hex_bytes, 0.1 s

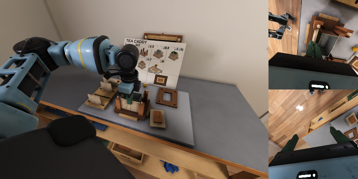R 301 149 23, 0 100 0, -77 0 64, 110. L -21 341 332, 0 100 0, 32 0 95, 5. Head 40 39. Camera 1289, 0 64 77, 100 0 0

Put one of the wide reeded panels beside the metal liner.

8008008008008008000007FD800805800800800FFF800800
